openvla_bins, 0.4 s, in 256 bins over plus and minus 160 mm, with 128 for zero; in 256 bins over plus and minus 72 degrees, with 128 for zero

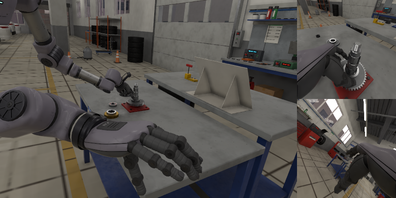R 28 128 315, 60 80 -2, 72 -55 -43, 96, tips 15 -12 123, 26 105 124, 5 106 125, -16 106 122, -40 102 103. L -98 -14 1222, 55 76 33, 18 28 -94, 45, tips 16 -5 125, 24 -86 126, 5 -44 67, -12 -41 59, -27 -39 53. Base. Camera 484, 7 -94 -34

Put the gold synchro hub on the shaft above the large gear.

128 128 128 128 128 128 255 128 128 128 128 128 128 128 128 128 128 128 128 128 128 128 104 133 79 127 139 134 141 128 130 128 128 126 128 128 129 131 128 128 131 128 129 132 128 128 128
